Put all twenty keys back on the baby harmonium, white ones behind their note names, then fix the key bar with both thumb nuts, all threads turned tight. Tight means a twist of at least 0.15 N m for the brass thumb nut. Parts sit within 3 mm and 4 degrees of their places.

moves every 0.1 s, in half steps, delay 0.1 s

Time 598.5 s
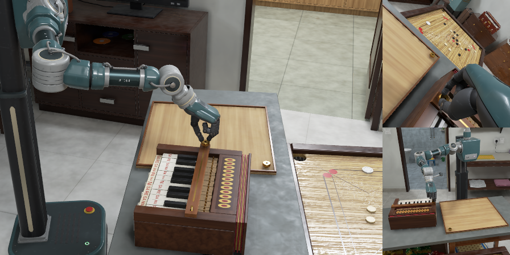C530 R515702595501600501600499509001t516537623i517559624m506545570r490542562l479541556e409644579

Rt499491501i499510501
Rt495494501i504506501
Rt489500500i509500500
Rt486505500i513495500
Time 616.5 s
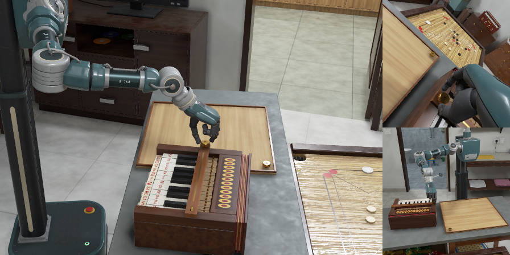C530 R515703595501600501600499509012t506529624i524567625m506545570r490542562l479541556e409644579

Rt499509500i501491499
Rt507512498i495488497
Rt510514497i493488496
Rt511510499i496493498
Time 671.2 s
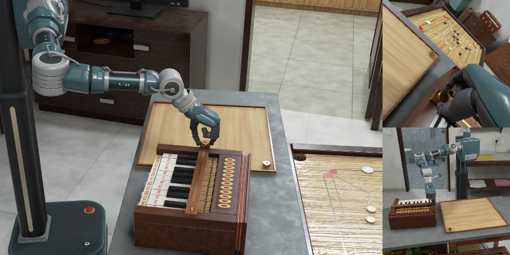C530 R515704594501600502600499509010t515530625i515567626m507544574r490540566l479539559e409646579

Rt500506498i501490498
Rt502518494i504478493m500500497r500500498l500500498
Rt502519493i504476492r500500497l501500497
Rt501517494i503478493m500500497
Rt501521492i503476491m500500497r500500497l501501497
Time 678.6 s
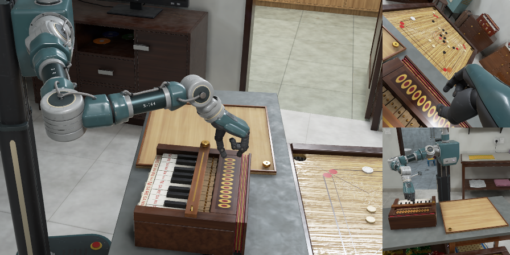C530 R532691556501600501599499516014t515526624i515567625m506544574r490540566l478539559e430647522

hold
hold
R513518526500510500500t500498500i499502500
R527538550500520500500
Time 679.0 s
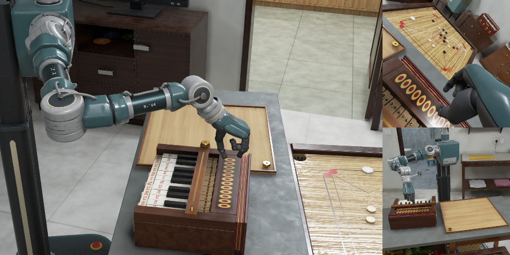C530 R533692557501600501599499513015t515526624i515568625m506544574r490540566l478539559e431649523

R536540567500526500500
R538522569498528500500
R536510569498532500500
R536502569498536500500
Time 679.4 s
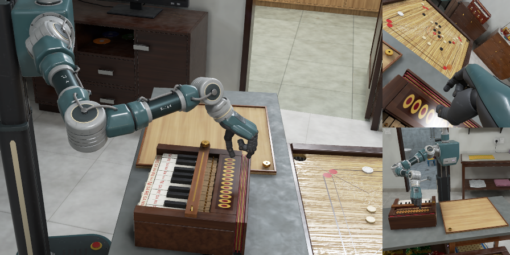C530 R541698571500600501600500492017t515524624i515569625m506544574r490540566l478539559e444661532

R539500573498538498500
R544500580500540498500
R545500584500538500500
R545498584498538500500
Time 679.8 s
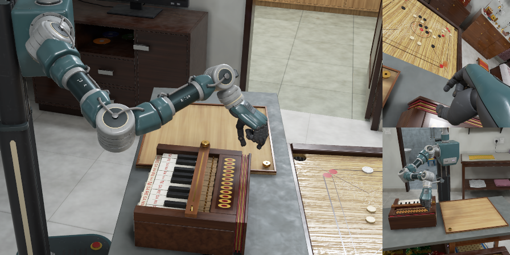C530 R551698587500600501593500464017t515524624i515569625m506544574r490540566l478539559e460668548

R544498582498538500500
R544500582498538500500
R539504575498538500500
R534512567498538500500e546488596
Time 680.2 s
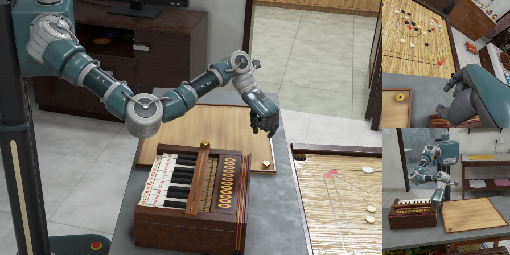C530 R560699604499600500580501440017t515524624i515569625m506544574r490540566l478539559e474669570

R530526558500532498500
R527544550500522498500
R516572536500512500500
R508588521
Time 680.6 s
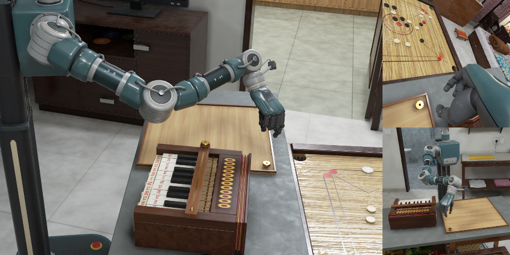C530 R566708615499600500568501426017t515524624i515569625m506544574r490540566l478539559e479669586

R501588506
R498574502
R496558501
R496542503
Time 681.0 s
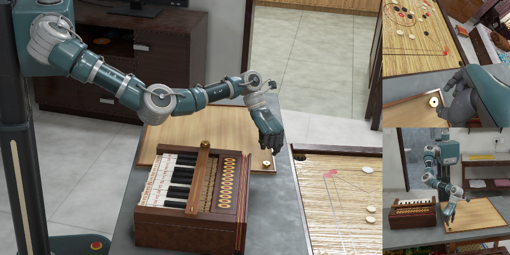C530 R567725616499600500567501426017t515524624i515569625m506544574r490540566l478539559e477675590

R496520501498500498500
hold
hold
R498498500
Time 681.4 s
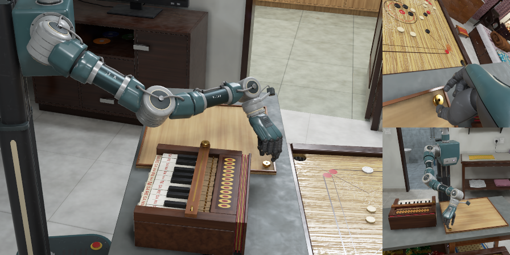C530 R567728615500600500567500426017t515524624i515569625m506544574r490540566l478539559e477676591

hold
R498500502
R496510501
R494522499502500498500
R494528499
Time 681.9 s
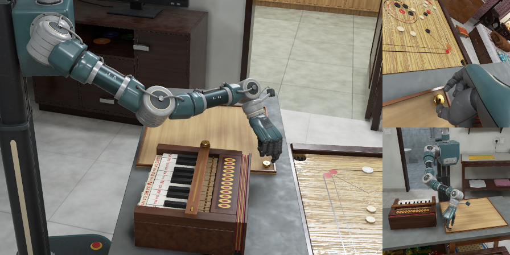C530 R567730615500600500567500426017t515524624i515569625m506544574r490540566l478539559e476677591

R496524499
R498516500
R496508503
hold
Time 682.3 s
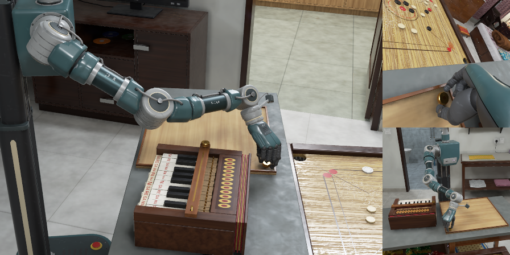C530 R567734615501600500567500426017t515524624i515569625m506544574r490540566l478539559e475678592

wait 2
R498498500t500504500i500495500
hold
Ri500495500
Rt500503501i500494500
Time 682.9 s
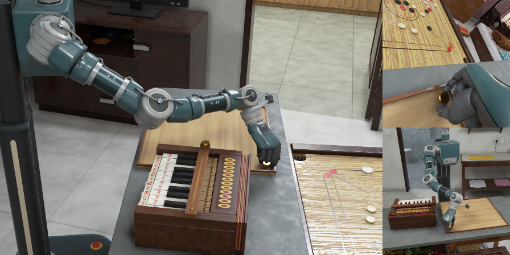C530 R567734615501600500567500426012t515527624i515566626m506544574r490540566l478539559e475678592

Rt501502500i501496499
Rt501510498i502489497m500500498r500500498l501500499
Rt502518494i503483494m500500497r500500497l501500497
Rt502520493i503482493m500500497
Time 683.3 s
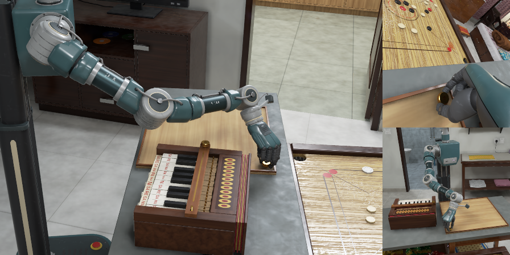C530 R567734615501600500567500426010t515528624i516563625m506544572r490540564l479539558e475678592

Rt502521493i503480493m500500497r500500497
Rt501513497i502486496m500500497r500500497l501501498
Rt500508498i500491498m500500497l501501498
Ri501491498m500500497r500500497l500500498
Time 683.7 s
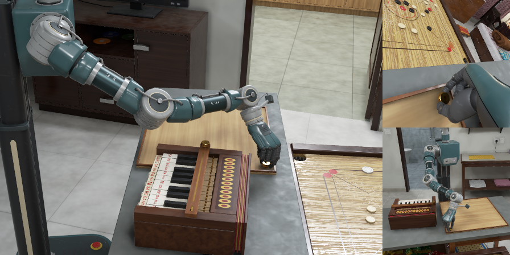C530 R567734615501600500567500426010t515529624i516563626m506544569r490540561l479540555e475678592

Rt501509498m500500497l500500498
R498494500m500500497r500501497l500500498
R498484500
R496472503m500500497l500501498e507486491
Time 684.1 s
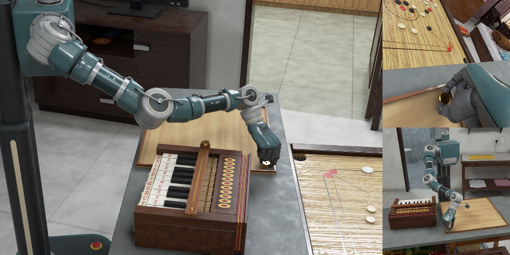C530 R567733615501600500567500426010t515528624i516563626m506544565r490541558l479540553e476678591

R496458503r499501498
R498460500
hold
Rm500501499r500502499l500501500
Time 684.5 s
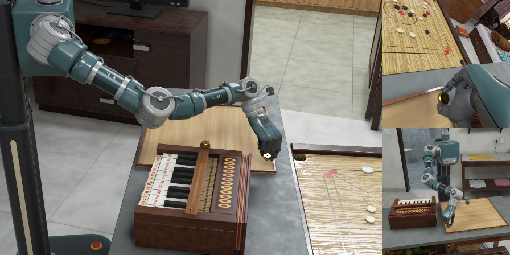C530 R566727615501600500567500426010t515528624i516563626m506544563r490542556l478541551e477676589

hold
hold
R498480502
R498460502
R498440502
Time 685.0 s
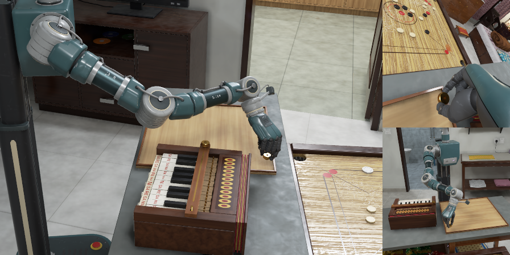C530 R567724615501600500567500426011t515528624i516563626m506545562r490543556l478542551e477675589

R498428500
R495412497
R490406491
R481412473500496500500
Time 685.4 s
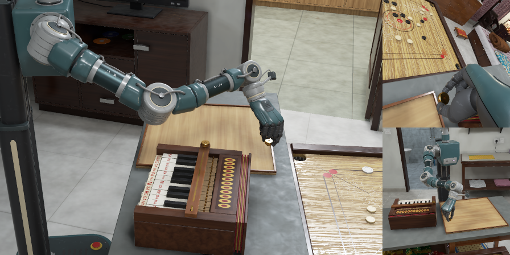C530 R566708615501600500568499426011t515528624i516563626m506545562r490543556l478542551e479670585

R470430452500490500500e489482433
R458456434500480500500t501511497i501490497
R453478423500472500500t501513497i501488496
R447492416500468500500t502515496i502486495
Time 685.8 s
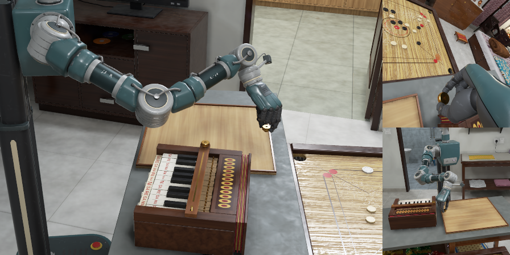C530 R559696603501600500575499434011t515529624i515563626m506545562r490543556l478542551e473669567

R445496412500470500500t502513497i502488497
R442498410500472500500t501509498i501491498
R444498410500472500500
R444498410500472500500e415468405
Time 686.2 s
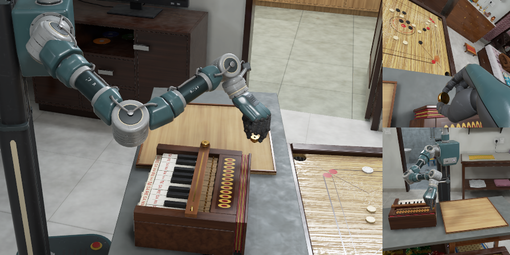C530 R548696584502600500588499452010t516529624i515564626m506545562r490543556l478542551e457668545

R444498408500472500500
R442496408500472500500t501510497i502489496
R442496408500472500500t500509498i501490497
R444496410500472500500
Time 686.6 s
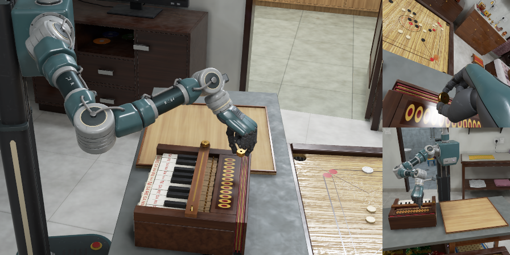C530 R536696564502600500596498471010t516529624i515563626m506545562r490543556l478542551e437657527

R444496410500472500500i501491498
R442496410500472500500
R442496410500472500500t501512497i502489497
R445496412500470500500t501513496i502486496
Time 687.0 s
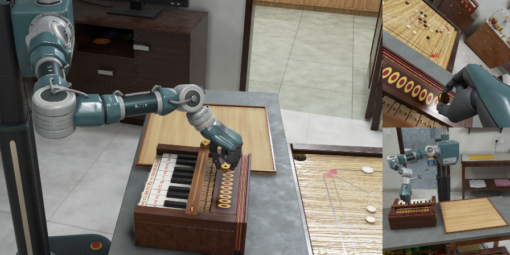C530 R524696544501600500600499492011t515529624i515563626m506545562r490543556l478542551e419635518

R447496414502470500500t501515496i502484495
R452496421502472500500t502517495i503482494
R458498430500476500500t501518494i503481493
R462502442500482500500t501516495i503483494
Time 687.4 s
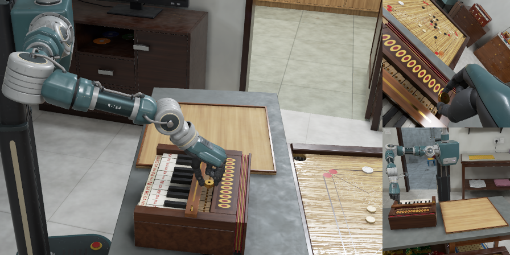C530 R514696526501600501599499512009t515529624i515563626m506545562r490543556l478542551e411620518

R465506451500488500500t501510497i502489497
R471508462500490500500t501508498i502492498
R479506473500492500500
R488504488500494500500
